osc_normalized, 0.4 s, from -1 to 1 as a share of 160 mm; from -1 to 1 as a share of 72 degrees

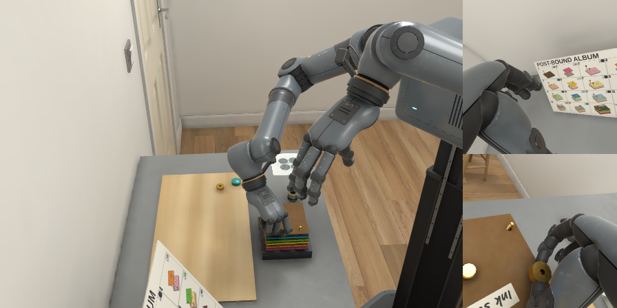R 456 -216 938, -1 0 -100, 6 100 0, 9, tips 17 28 107, 25 62 109, 6 45 63, -14 43 57. L 603 58 1367, 0 0 -100, -100 0 0, 96, tips 17 13 122, 29 -106 123, 6 -107 125, -18 -107 121. Base. Camera 1103 477 1858, -49 -66 -58, -79 61 -3

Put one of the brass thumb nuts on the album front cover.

[-0.001, -0.014, 0.006, 0.001, 0.005, -0.631, 1.00, 0.000, 0.000, 0.000, 0.000, 0.000, 0.000, 0.000, 0.000, 0.000, 0.000, 0.000, 0.000, 0.000, 0.000, 0.000, 0.000, 0.000, 0.000, -1.00, 0.000, 0.000, 0.000, 0.000, 0.000, 0.000, 0.000, 0.000, 0.000, 0.000, 0.000, 0.000, 0.000, 0.000, 0.000]
